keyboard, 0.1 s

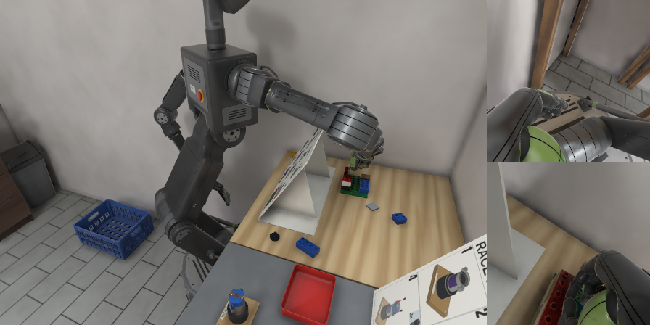R 381 631 916, -13 99 5, 39 1 92, 0, tips 18 40 104, 19 53 106, 7 43 70, -10 40 62, -21 39 56. L -175 908 1104, 2 63 -78, -96 -21 -19, 96, tips 15 12 123, 21 -106 124, 4 -106 125, -12 -107 122, -28 -104 102. Base. Camera 1464, -2 53 85, 100 4 0

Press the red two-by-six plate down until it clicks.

R> d3 r8 s4 middle 0 -1 0 ring 0 1 0
